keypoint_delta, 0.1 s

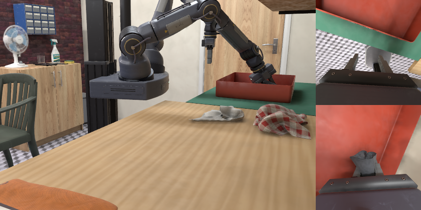R 549 245 1381, 56 82 4, 82 -57 6, 28. L 280 120 1589, 0 100 0, -24 0 -97, 60. Base. Camera 281, 0 22 97, 100 0 0

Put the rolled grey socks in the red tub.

R505498500479515498525483502 L500500500 B500500500
